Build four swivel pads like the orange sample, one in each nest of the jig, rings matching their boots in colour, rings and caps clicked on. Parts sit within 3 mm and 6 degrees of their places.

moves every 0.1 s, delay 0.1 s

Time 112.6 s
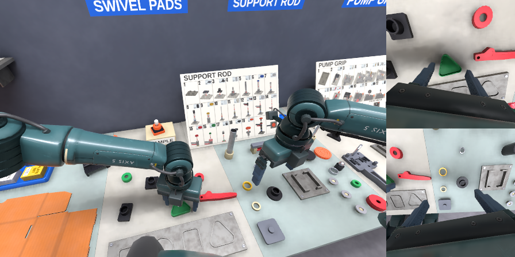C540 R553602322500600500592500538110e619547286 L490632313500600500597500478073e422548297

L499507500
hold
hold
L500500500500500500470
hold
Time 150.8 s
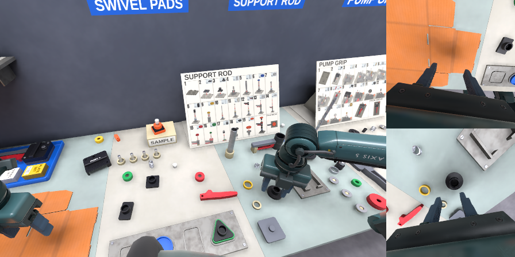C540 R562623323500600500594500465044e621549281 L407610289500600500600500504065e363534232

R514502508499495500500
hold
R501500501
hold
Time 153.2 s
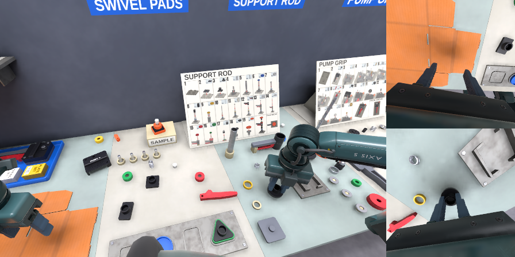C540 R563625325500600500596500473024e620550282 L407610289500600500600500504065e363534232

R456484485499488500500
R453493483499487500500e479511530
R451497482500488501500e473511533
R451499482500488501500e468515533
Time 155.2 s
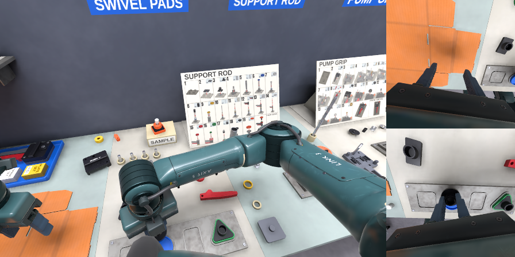C540 R475621294500600500589500546024e546570319 L407609289500600500600500504065e363534231

R504501492500499500500
R507503485
R508505483
R507507485
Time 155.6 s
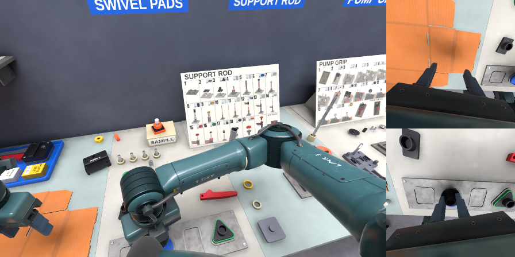C540 R477622289500600500588500547024e546571318 L407609289500600500600500504065e363534232

R504509491
R501510497
R500510499
R500508500
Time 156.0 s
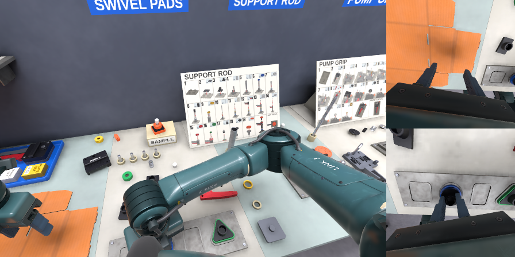C540 R478626287500600500588500547024e546573318 L407609289500600500600500504065e363534231

R500505500
hold
hold
R500501500500500500511 L489501500502494501504
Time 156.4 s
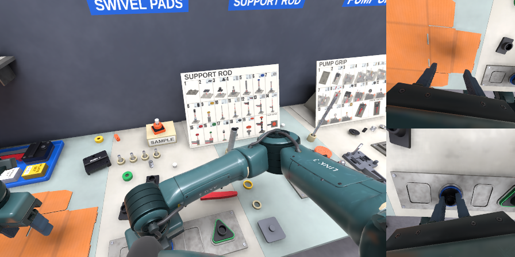C540 R478628287500600500588500547024e546574317 L407609289500600500600500504065e363534232

R500499500 L478501500503488502500
R500491500 L472501499503484503500
R504482502 L471501499504482504500
R516479508500501500500 L471501499504482504500
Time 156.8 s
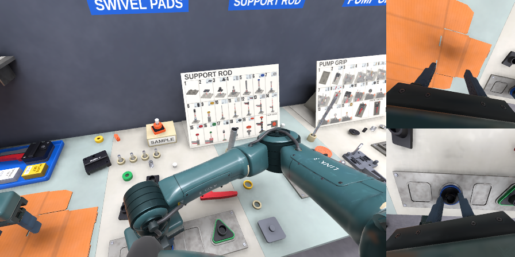C540 R479624287500600500588500547035e547572318 L396610289495600504596503527069e363537223

R530480515 L470501500504482503500
R540486520499501500500 L470501500504482503500
R545491522500502500500 L471501499504482504500
R547493522500502500500 L471501499504483504500
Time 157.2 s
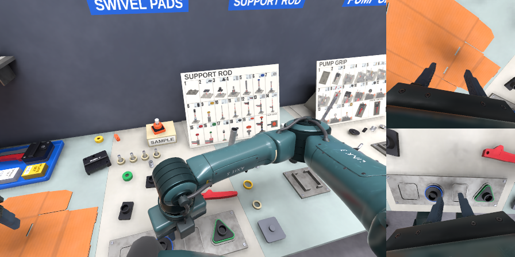C540 R495617295500600500589500545035e566566319 L382610289488599508585506553069e363539216

R547494522500502500500 L470501499504483504500
R547494523 L470502499504482504500
R547494523500502499500 L470502499504482503500
R547494523 L471503498504482503500
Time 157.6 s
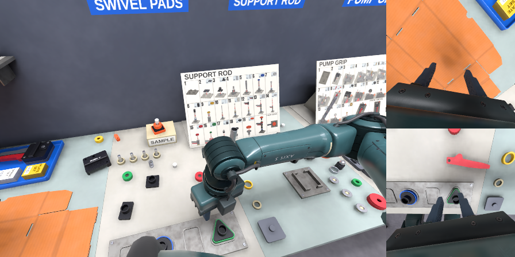C540 R516614305500600500591500542035e591559312 L369611289481598510567506574069e363541212

R547494523499502500500 L471503498504482504500
R547494523 L471503498504483504500
R547494523500502499500 L471503498504483504500
R546494522 L471503498504482504500
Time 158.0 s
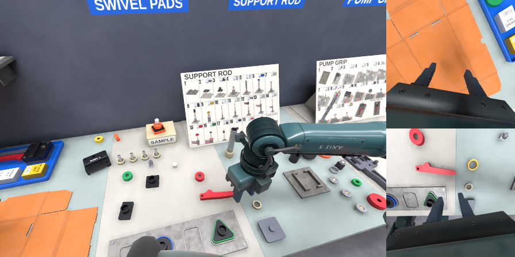C540 R535612313499600499591501541035e607553301 L358613288474596510547504588069e363541211

R543495521500501500500 L471502499504483503500
R533496516500501500500 L474502499504485503500
R521497511 L479502498503489502500
R510499506 L488502499501494501500
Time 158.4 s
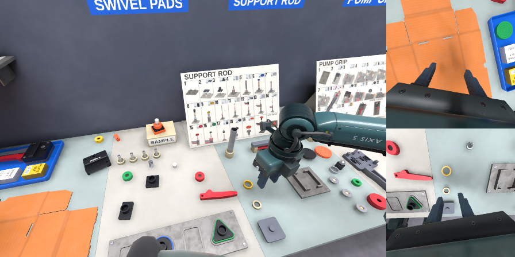C540 R551610321499600499592501539035e618548288 L346614288467594508524500597069e363541211

hold
hold
hold
hold
hold
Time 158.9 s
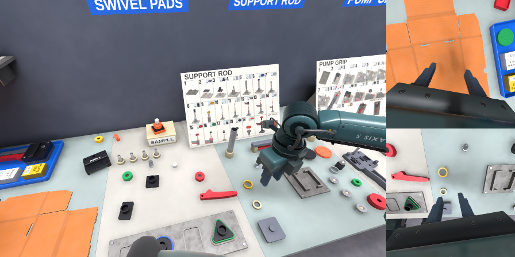C540 R553609322500600500592500539035e619547286 L344614287466594507521500598069e363541211

B500503497
B500509493
B500516489
B501523485
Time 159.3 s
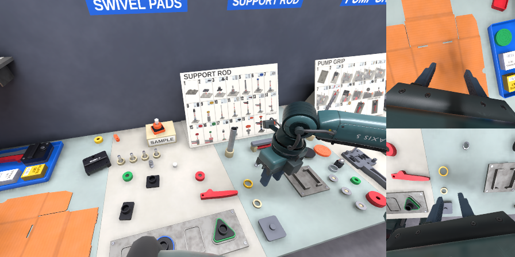C540 R553610322500600500592501539035e619547287 L344614287466594507521500598069e364541211

B501527481
B501530478
B501533477
B501534477
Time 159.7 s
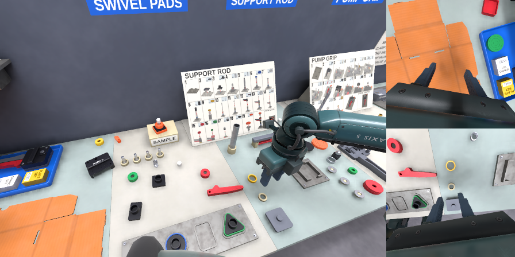C540 R553610322500600500592500539035e620547288 L344614287466594507521500598069e365541211

B501532477
B501530478
R501500500 B501527481
B501522485
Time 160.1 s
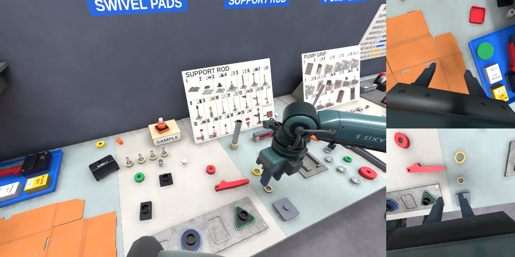C540 R553610322500600500592500539035e620547287 L344614287466594507521500598069e365541211

B500516489
B500510493
L501499500
hold
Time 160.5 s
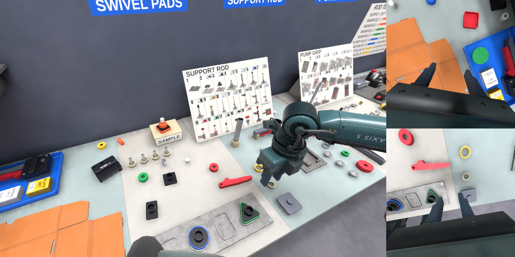C540 R553609322500600500592500539035e619547286 L344614288467594507521500598069e364541211

hold
hold
hold
L488503505500499500500
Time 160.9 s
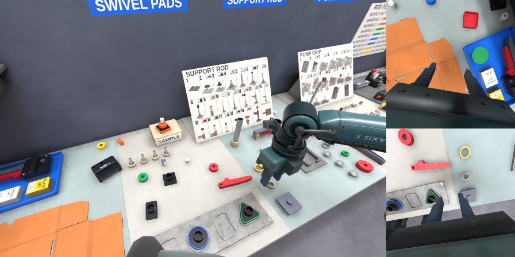C540 R553609322500600500592500539035e619547286 L344614287467594507521500598069e363541211

L476505511500497501500
L465508517500496501500
L457510520500495501500
L454511522500495501500
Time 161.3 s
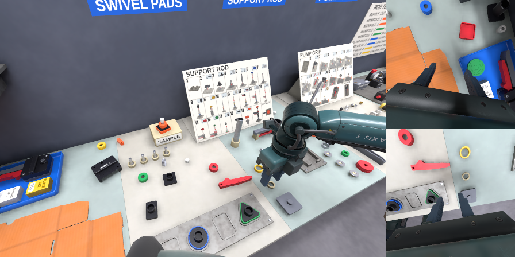C540 R553609322500600500592500539035e619547286 L329617294465594505515500599069e362540223

L454510522501495501500
L456509521501495501500
L460509519500495501500
L467507516500496502500
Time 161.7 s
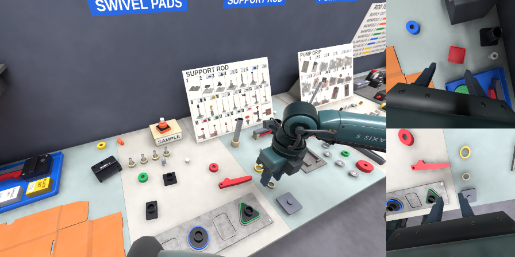C540 R553609322500600500592500539035e619547286 L310622304464593502507500600069e365543242

L475506512
L485503507501499501500
hold
hold
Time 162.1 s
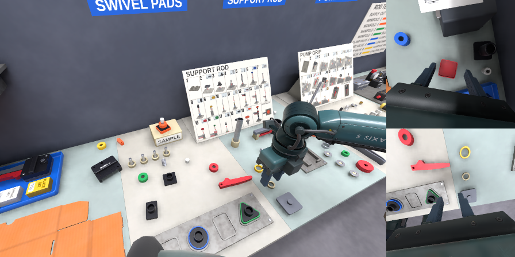C540 R553609322500600500592500539035e619547286 L303623307463593502505500600069e368547251

L499511498
L498522496
L499522497
L500515499
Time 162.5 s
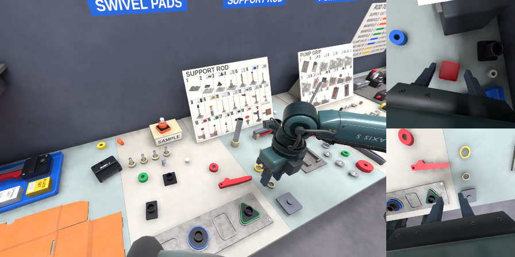C540 R553609322500600500592500539035e619547286 L303629306463593502505500600069e369550252

L501508499
hold
hold
L500500500499500500469
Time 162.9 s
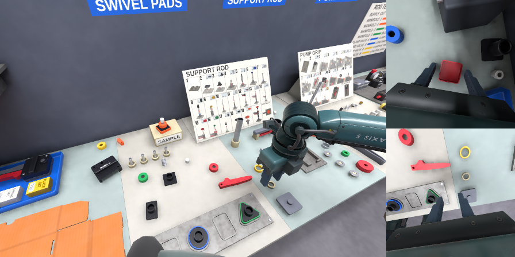C540 R553609322500600500592500539035e619547286 L303632306462593502505500600069e370552253

hold
L500500500500500500500
hold
hold
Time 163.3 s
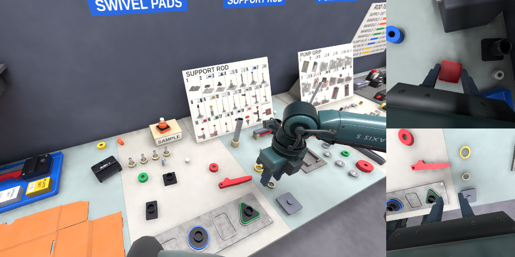C540 R553609322500600500592500539035e619547286 L303632306462593502505500600049e370552254

hold
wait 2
L500488500
L502476500500499500500
L515472498500498500500
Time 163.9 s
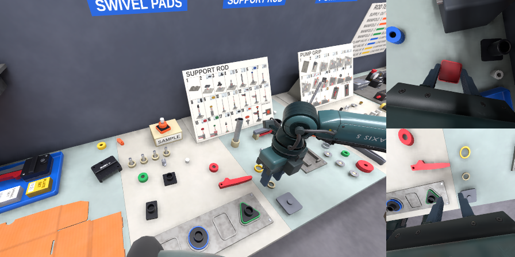C540 R553609322500600500592500539035e619547286 L303630306462593502505500600049e370551253

L529473497500497500500e488471471
L541482495500496500500
L550493494500496499500
L553499494500496499500
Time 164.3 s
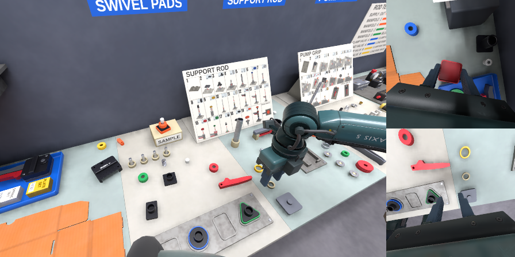C540 R553610322500600500592500539035e619547286 L314620305462592500501500600049e365540241

L554501494500496500500
L555501494499496500500
L555501494499496499500
L555501494500496499500e501496500
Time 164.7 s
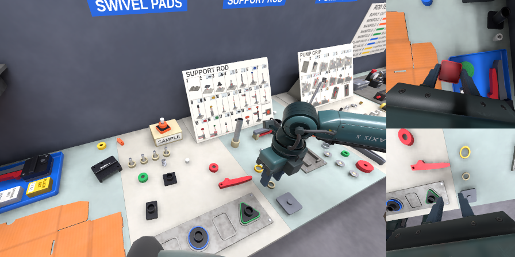C540 R553610322500600500592500539035e619547286 L338619301462592498495500600049e363539233

L555501494500496500500
L555500494500496500500
L554501494500496499500
L555501494500496499500
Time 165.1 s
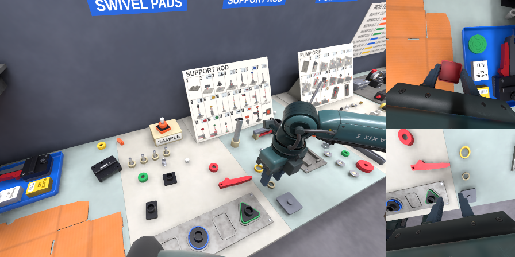C540 R553609322500600500592500539035e619547286 L365619298462592496488499599049e364538236

L555501494499496499500
L554501494499496500500
L554500495500496500500e508498530
L554501494500496499500e513498536
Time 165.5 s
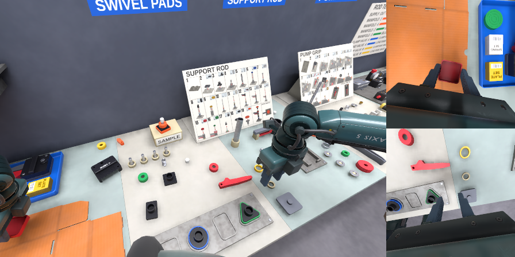C540 R553609322500600500592500539035e619547286 L386619295463593494483500599049e366538244

L554500494500496499500
L555500494500496499500
L555501494500496500500
L554501494500496500500
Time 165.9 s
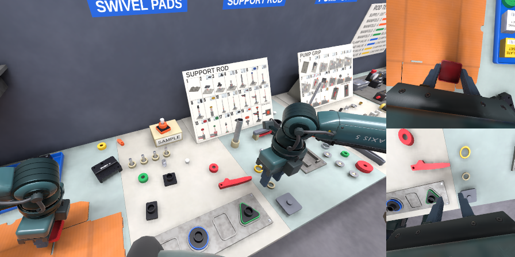C540 R553610322500600500592500539035e619547286 L411620292463593492477500597049e372539260

L554500494500496499500e530506540
L554500494500496499500e535507539
L554500495500497500500e540509538
L555500494500496499500
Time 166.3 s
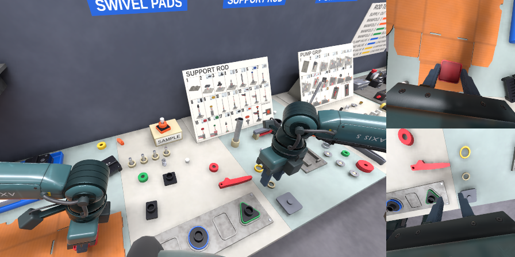C540 R553609322500600500592500539035e619547286 L435619289464593489472500596049e386542278

L554500494500496499500
L554502494500496500500
L554504494500496500500
L552507494500497499500
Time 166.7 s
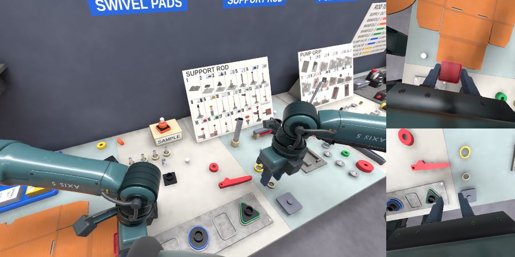C540 R553609322500600500592500539035e619547286 L462620286464592487465500594049e412549294

L547510495500497499500
L535509497
L522506498
L510503499500499499500
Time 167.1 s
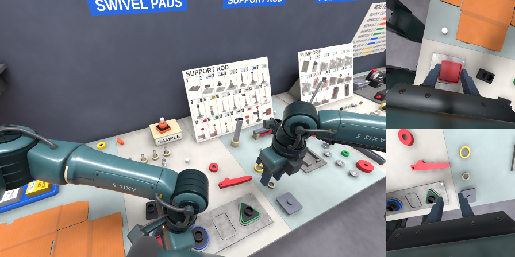C540 R553609322500600500592500539035e619547286 L479623284465592486462500593049e426553297

hold
hold
L500508500
L501515500501501501500
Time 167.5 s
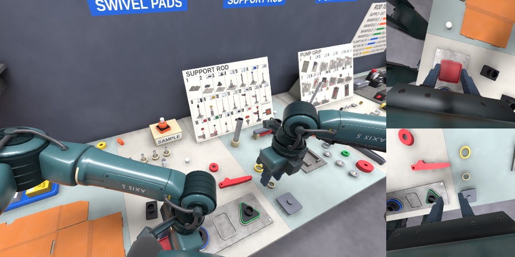C540 R553609322500600500592500539035e619547286 L482624283466593485461500592049e428555297

L501515501
L501511500500500500500
L500506500
hold
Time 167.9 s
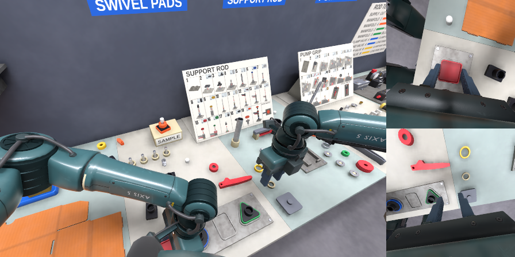C540 R553609322500600500592500539035e619547286 L482629283465593486462500592049e429557297

hold
L499501500500500500512
hold
hold
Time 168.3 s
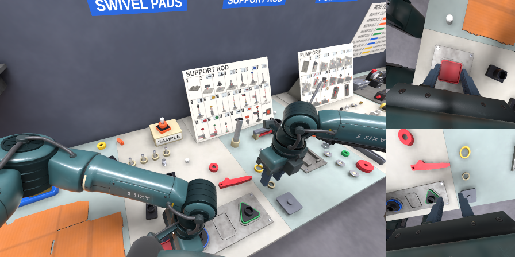C540 R553609322500600500592500539035e619547286 L482630284465593486462500592053e429557297

hold
L499496499
L497487498500501500500
L486481498501502499500
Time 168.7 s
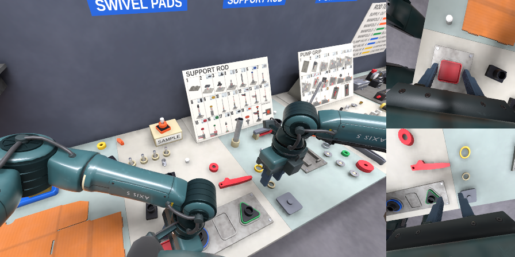C540 R553609322500600500592500539035e619547286 L482628283465593486462500592061e428556297

L469481496500504498500
L455486495500505497516
L449493494500506497500
L447497493500506497500
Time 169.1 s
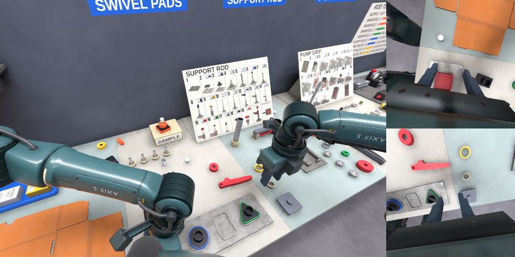C540 R553609322500600500592500539035e619547286 L467621282468594489468500595070e409549293

L447499493500506498500
L448500493499506498500
L448500493500506497500e450485457
L447500493500506497500
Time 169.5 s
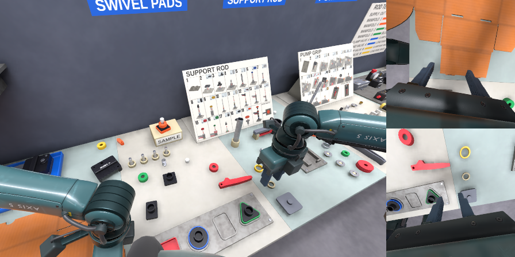C540 R553609322500600500592500539035e619547286 L446621279471595491476502597077e390545282

L447500493500506498500
L447500492500505498500
L447500491500505497500
L448500488500506497500
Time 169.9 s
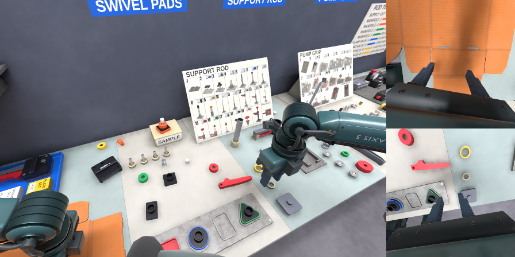C540 R553610322500600500592501539035e619547286 L420621276476597494486503599077e367540248

L450500484500506498500
L451500479499506498500
L453500474499506497500
L454500470500506497500
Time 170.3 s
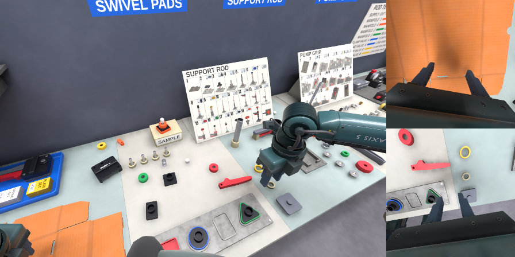C540 R553610322500600500592500539035e619547286 L398622268480598496495504600077e363542213

L456500468500506498500
L457501467500506498500
L457501467500506497500
L458500467499506497500e526503456
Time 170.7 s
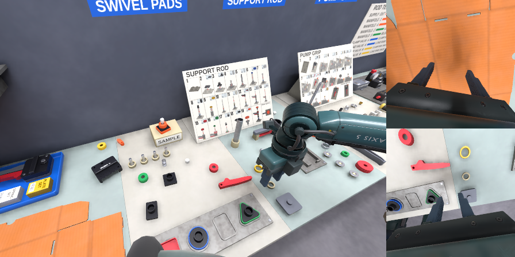C540 R553610322500600500592500539035e619547286 L378622255485599498504503600077e373544183

L458500468499507498500e524503465
L458500468500507497500e521501474
L458500468500506497500e517499480
L459501467500506497500e512497487
